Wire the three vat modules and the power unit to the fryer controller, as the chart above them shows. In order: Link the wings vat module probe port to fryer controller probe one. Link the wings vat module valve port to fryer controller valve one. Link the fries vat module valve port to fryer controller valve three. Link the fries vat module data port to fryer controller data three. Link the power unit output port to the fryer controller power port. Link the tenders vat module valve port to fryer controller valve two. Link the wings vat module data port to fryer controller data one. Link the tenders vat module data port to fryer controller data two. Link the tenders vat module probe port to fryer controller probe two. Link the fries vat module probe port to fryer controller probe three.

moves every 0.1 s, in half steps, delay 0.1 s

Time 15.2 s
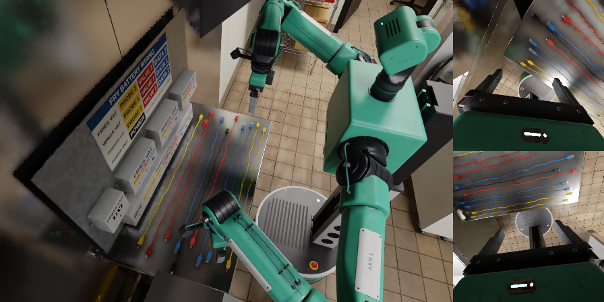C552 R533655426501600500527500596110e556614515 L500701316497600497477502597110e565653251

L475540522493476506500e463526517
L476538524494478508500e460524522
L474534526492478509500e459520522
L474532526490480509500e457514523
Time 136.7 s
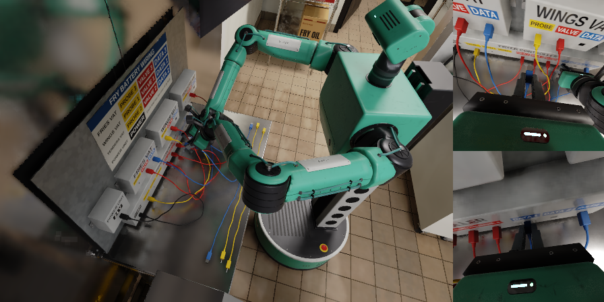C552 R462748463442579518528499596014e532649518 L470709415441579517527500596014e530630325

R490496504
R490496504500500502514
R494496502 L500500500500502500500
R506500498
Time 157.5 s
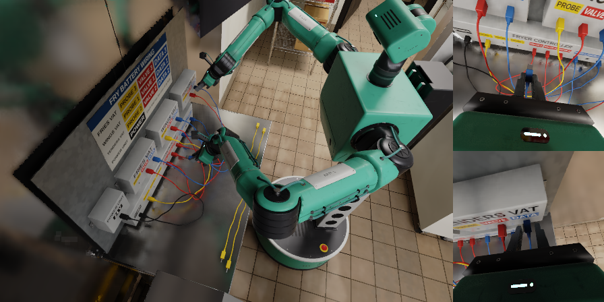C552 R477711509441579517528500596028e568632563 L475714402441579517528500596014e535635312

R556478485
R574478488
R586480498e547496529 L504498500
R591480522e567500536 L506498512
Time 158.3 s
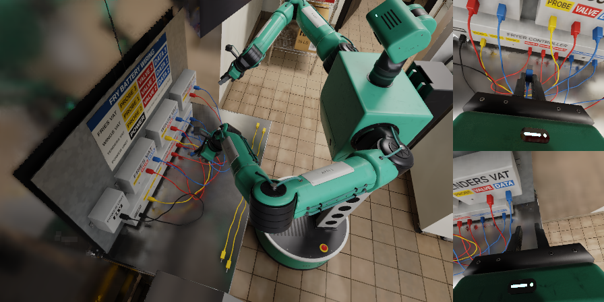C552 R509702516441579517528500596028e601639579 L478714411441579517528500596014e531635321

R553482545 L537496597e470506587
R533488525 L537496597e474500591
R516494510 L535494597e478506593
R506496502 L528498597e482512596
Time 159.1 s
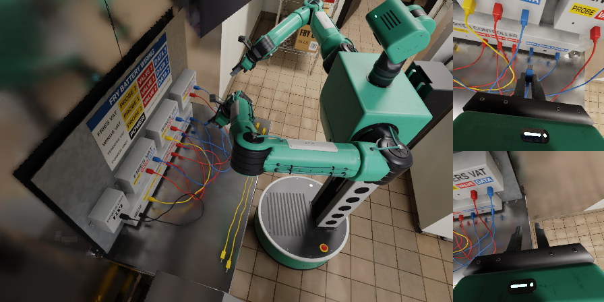C552 R519699525441579517528500596028e615643582 L488714455441579517527500596014e523640362

L468528569e506532574
R502498498e496506498 L453536553
Re496490498 L443538535
L445542521
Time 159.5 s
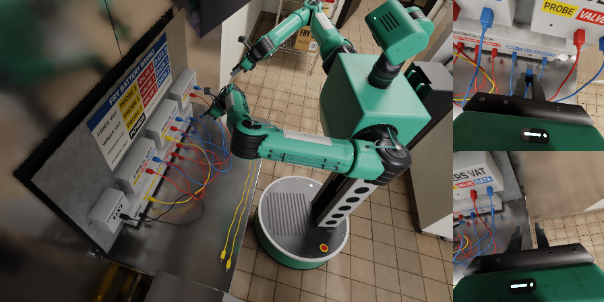C552 R518699525441579517528500596028e615644582 L479721470441579516528500596014e525647376

L452552511
L466556505
L480560501
L490558500
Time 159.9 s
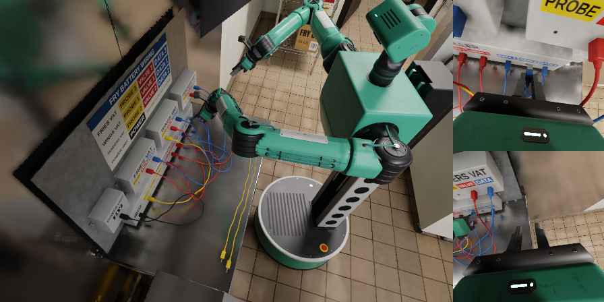C552 R518699525441579517528500596028e615644582 L470733473441579517528500596014e526657381

L496554498
L498540498
L500526498
L500510498
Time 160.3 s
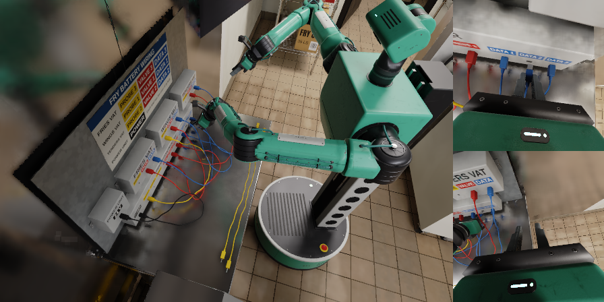C552 R519699525441579517528500596028e615644582 L468744473441579517528500596014e528664383

hold
hold
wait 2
L500498496
L496500496e502498506
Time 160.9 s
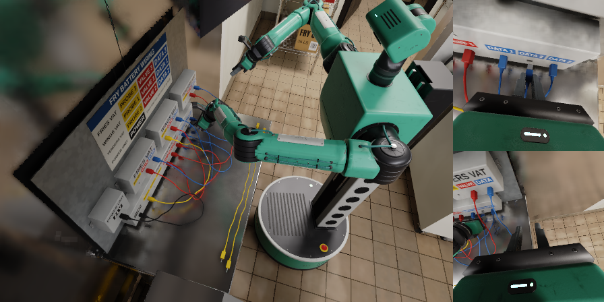C552 R519699525441579517528500596028e615644582 L468745473441579517528500596014e528665383

L494500498
L492498500
L492500498498498500500
L492498500
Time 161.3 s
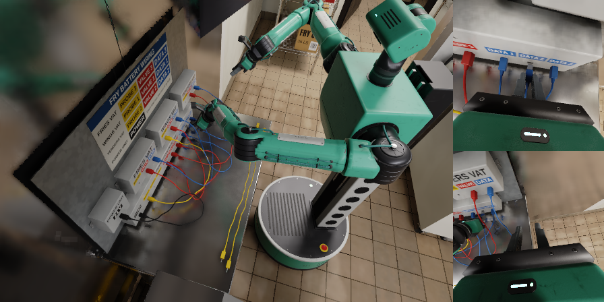C552 R519699525441579517528500596028e615644582 L466746473441579517528501596014e528665384

L492498500
L492498500
L490498500
L488498500
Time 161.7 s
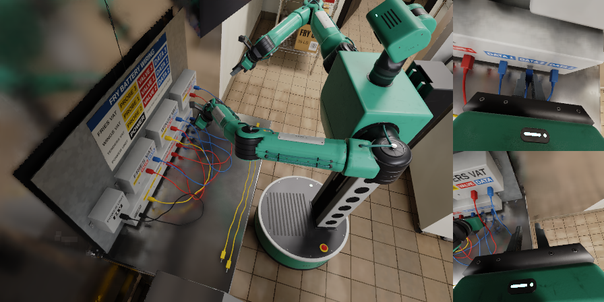C552 R519699525441579517528500596028e615644582 L465745473441579516527501596014e529665386

L488498502
L486498502
L484500502
L480500503
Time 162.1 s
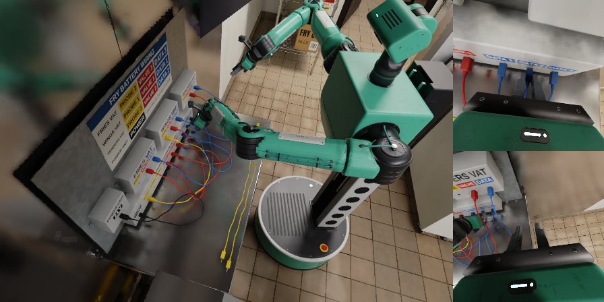C552 R519699525441579517528500596028e615644582 L463745474442580515527501596014e529666387

L484500502
hold
hold
L496498498502502504500
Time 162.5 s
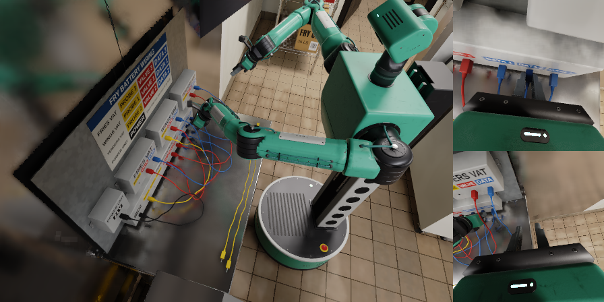C552 R519699525441579517528500596028e615644582 L463745474442580515527501596014e530667388

L504496496
L506496496
hold
hold
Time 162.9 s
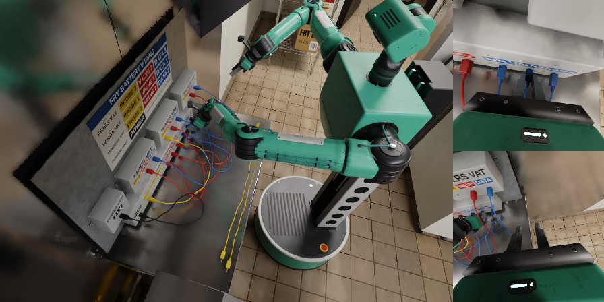C552 R518699526441579517528500596028e615644582 L463746474440579516527501596014e529666386

hold
L502496498
hold
hold
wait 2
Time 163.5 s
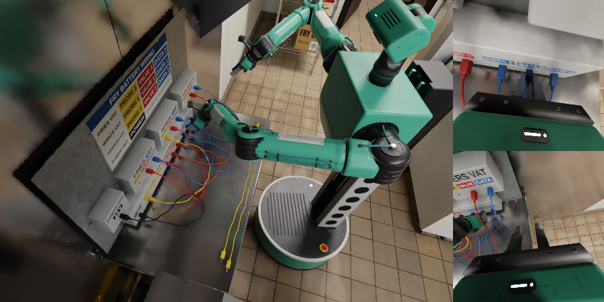C552 R518699525441579517528500596028e615644582 L463746474441579516528501596014e529666386

hold
hold
hold
L502498498500500500514
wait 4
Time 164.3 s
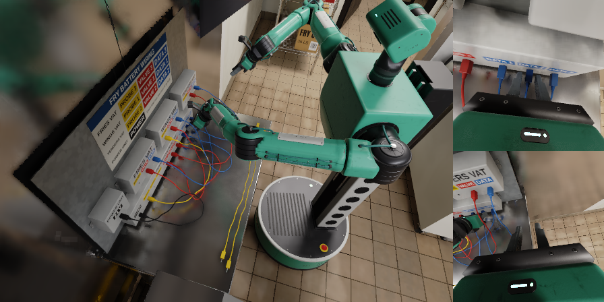C552 R519699525441579517528500596028e615644582 L463746474441579516528501596028e529666386

L508492498
L516486494
L528476489
L544466485
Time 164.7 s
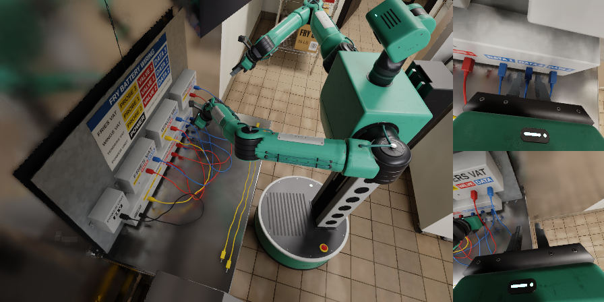C552 R518699525441579517528500596028e615644582 L466743473441579516528501596028e528664384

L560454480e485462470
L573444476e485452466
L579442470500498500500e489452458
L577442464500496500500e491456462
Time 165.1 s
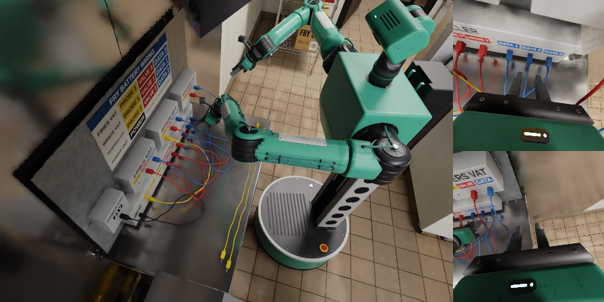C552 R519699525441579517528500596028e615644582 L481732468440578516527501596028e525654375

L563446450500490500500e491458460
Re496502498 L548454433500484498500
R502496498502502500500 L530458415500478498500
R502500494502504500500 L517464400498472500500
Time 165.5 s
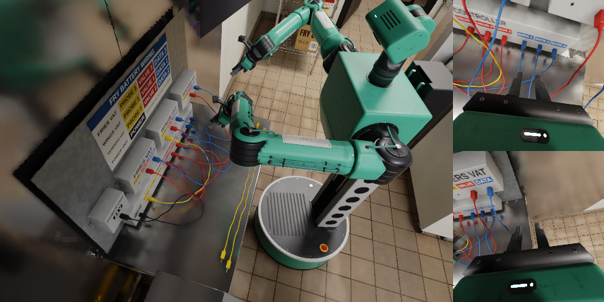C552 R519699525441579518528499596028e614644582 L492722455439578510516500599028e523645363

R506506490500512500500 L511470390498468500500
R508508488500520500500 L509468390500466498500e502476432
R510512482500526500500 L511470390500466498500e506472434
R513516478500532500500 L513476390498466500500e508482434
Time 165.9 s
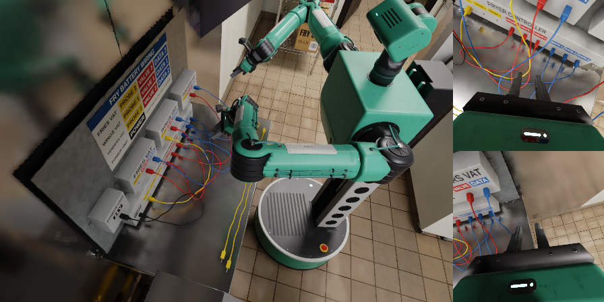C552 R520701523444579526541499591028e606641581 L495715431439579495492500600028e524640348

R515518476500536500500 L515490390498468500500e510492434
R515516476500536502500 L517500388500468500500e512498434
R519520473500536500500 L519510387500466500500e514508432
R525518471500536500500 L521514389498466498500e518514434
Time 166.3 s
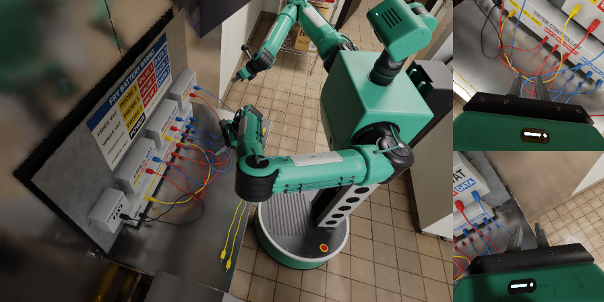C552 R523705518453579540564500576028e589636575 L498715407441579481468500595028e527639332

R531518471500536500500 L523518389498468498500e522514429
R535516469500536500500 L523516391500468500500e524508431
R537518467500536500500 L523514389500466500500e528510429
R539524467500536500500 L525518389498466500500e530512431
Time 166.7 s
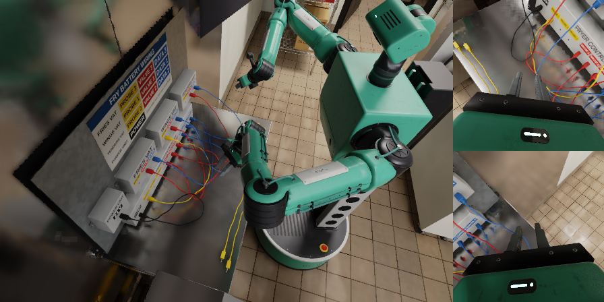C552 R530710511466579551583500556028e574637568 L503719383448579467446500584028e532642316

R539532469500536500500 L525518391498468500500e536514427
R539540471500536500500 L523516393500468500500e540510431
R539550471500536498500 L525516391500468500500e546510429
R539558471500536500500 L525514393500468500500e550508429
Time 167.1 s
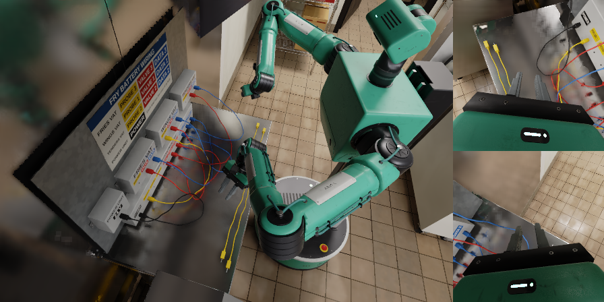C552 R538719505481579559595499531028e561643559 L509723359458579455427500569028e542644300

R541564471500536500500e453540459 L523522395500468500500e550512437
R541564471498534500500e455530455 L515530402498468500500e545516445
R539564473500534500500e463540459 L508542410498468500500e535522457
R539562473500536500500e473552467 L498556418500468500500e527526473
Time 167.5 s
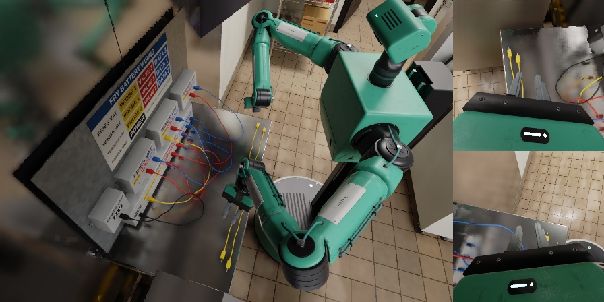C552 R547733499497578562600500504028e551652549 L512730337470579446413500549028e552647287

R539562473498536500500e481554472 L492566428500470500500e520528483
R537558473498532500500 L490568436500472500500e510530492
R531546479500526500500 L491554450500478500500
R522532485500518500500 L493536466500484500500
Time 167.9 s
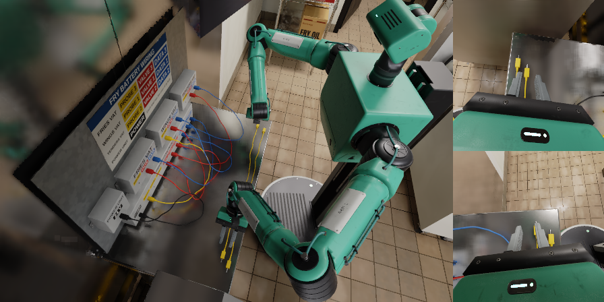C552 R554745494511578561598500482028e548661545 L510743324481579442405500531028e555652285

R512518492498510500500 L498520482500490500500
R506506498
hold
hold
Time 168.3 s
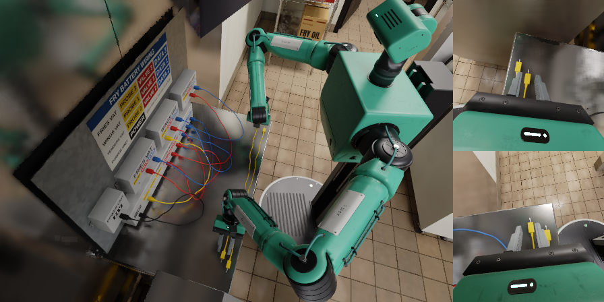C552 R556748492515579560597500476028e548665543 L509747321485579441403500525028e556655284

L502498500
hold
R502502502 L502502500500500500497
R506516504500504502500 L500516500
R508532506500506502500 L498532500
R506542506500504500500 L498540500e494534510
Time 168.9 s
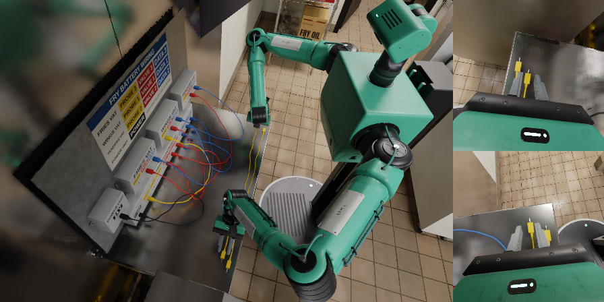C552 R557751492516579559597500474028e549667543 L509750320485579441403500525025e555657285

R504542504500502500500 L498540502e500540506
R502528502 L502528500
R504514500 L502514500
R504506500
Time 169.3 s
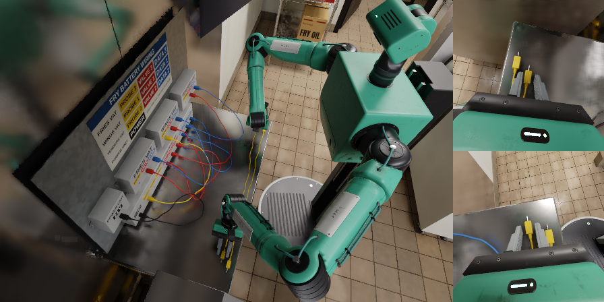C552 R557759493517579559596500473028e549671542 L509757320485579441403500525025e555663286

hold
hold
R502502500500502500472 L502502502500500500475
hold
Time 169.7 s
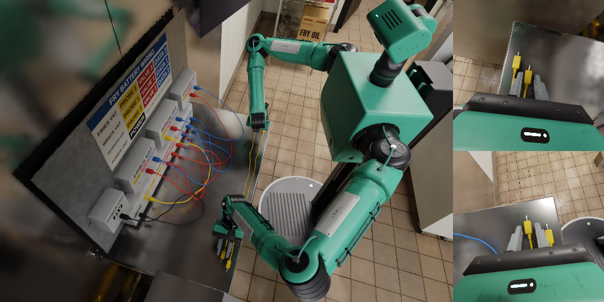C552 R558759493517579560596500473028e549671542 L509757320485579440403500525025e555663286

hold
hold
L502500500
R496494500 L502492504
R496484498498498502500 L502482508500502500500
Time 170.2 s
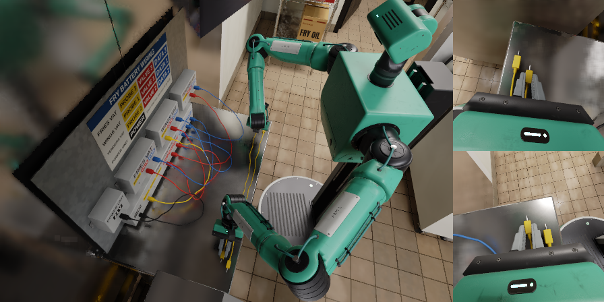C552 R558759493518578560596500472014e549671542 L509757320485579440403500525014e555663286

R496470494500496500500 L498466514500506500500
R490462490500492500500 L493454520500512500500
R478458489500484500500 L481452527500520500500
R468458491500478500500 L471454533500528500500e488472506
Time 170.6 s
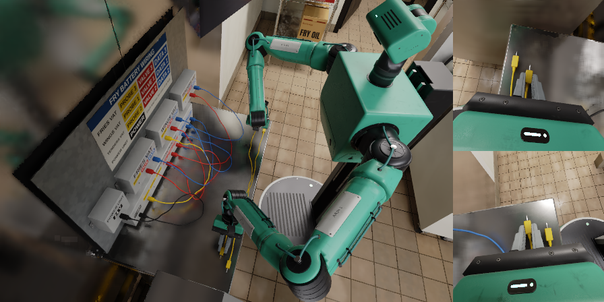C552 R555752491514579560597500477014e547667541 L507750324480579442405500532014e555659286

R464460493500474500500 L467458537500532500500e488472506
R460460495500470500500 L465456539500534502500e490474506
R458458495502470502500 L465456539500536502500e490476508
R460460493502470502500 L465458537500536500500e492474506
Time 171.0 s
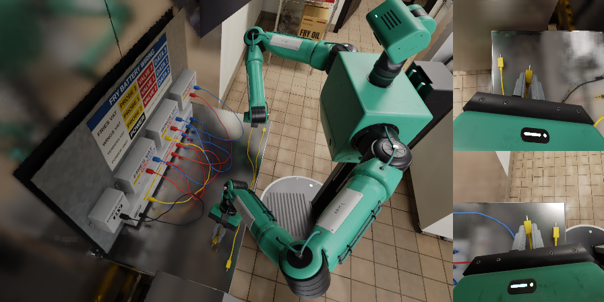C552 R547745490504579561600500495014e545661540 L500742331468579447414500551014e553655287

R460460493500470500500 L465458537500536500500
R458460493500470500500 L463456539500536502500
R458460493500470500500 L465458541500536502500
R458460493500468500500 L465458541500536500500
